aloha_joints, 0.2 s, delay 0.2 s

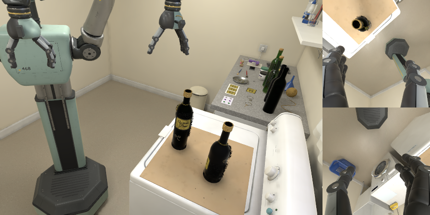R joints 158 -1 -114 87 -73 69 83, 409 45 438, 0 0 -100, 0 100 0, 92, tips 0 -59 149, 23 62 147, 0 50 150, -23 62 147. L joints 163 16 130 67 81 87 -61, 433 538 480, 0 0 -100, 0 -100 0, 126, tips 0 76 145, 23 -74 147, 0 -74 147, -23 -74 147. Torso joints 783. Camera 1198 233 731, -78 31 -54, 31 95 8
[2.843, 0.279, 2.269, 1.177, 1.414, 1.513, -1.060, 1.00, 0.000, 0.076, 0.145, 0.023, -0.074, 0.147, 0.000, -0.074, 0.147, -0.023, -0.074, 0.147, 2.755, -0.009, -1.983, 1.514, -1.269, 1.204, 1.452, 0.73, 0.000, -0.059, 0.149, 0.023, 0.062, 0.147, 0.000, 0.050, 0.150, -0.023, 0.062, 0.147, 0.783]

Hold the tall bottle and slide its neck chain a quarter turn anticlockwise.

[2.844, 0.279, 2.268, 1.177, 1.414, 1.513, -1.060, 1.00, 0.000, 0.076, 0.145, 0.023, -0.074, 0.147, 0.000, -0.074, 0.147, -0.023, -0.074, 0.147, 2.755, -0.009, -1.983, 1.514, -1.269, 1.204, 1.451, 0.59, 0.000, -0.050, 0.149, 0.023, 0.058, 0.147, 0.000, 0.042, 0.149, -0.023, 0.058, 0.147, 0.783]
